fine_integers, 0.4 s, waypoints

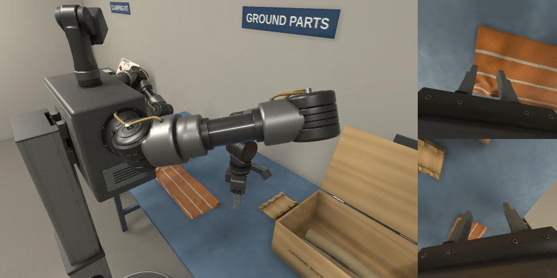R 360 -302 192, 0 0 -100, -78 -63 0, 60. L 372 266 39, 1 0 -100, -2 -100 0, 38. Base. Camera -119 -760 803, 53 69 -49, 79 -62 -1
35980,-30215,19191,-28306,13526,25,5964,37166,26582,3947,-31387,340,-81,3800,0,0,0

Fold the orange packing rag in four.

35973,-30189,19174,-28310,13527,28,5964,37231,26565,1485,-31387,339,-62,3800,2,0,-3
